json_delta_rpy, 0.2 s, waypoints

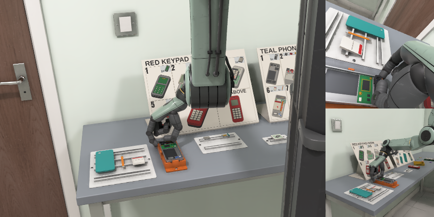R 297 -405 823, -2 13 -99, 100 10 0, 0, tips 25 52 121, 20 89 145, 8 53 78, -13 50 70. Base. Camera 9 562 1350, 27 -89 -37, -96 -26 -6

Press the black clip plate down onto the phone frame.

{"arm": {"position": {"x": -7.9, "y": 0.3, "z": 1.6}, "rotation": {"roll": 0.1, "pitch": 0.1, "yaw": 0.2}, "thumb": {"thumb_x": 0.0, "thumb_y": 4.0, "thumb_z": -1.0}, "index": {"index_x": 5.0, "index_y": -28.0, "index_z": -18.0}, "middle": {"middle_x": 0.0, "middle_y": 1.0, "middle_z": -3.0}, "ring": {"ring_x": 0.0, "ring_y": 0.8, "ring_z": -2.2}}}
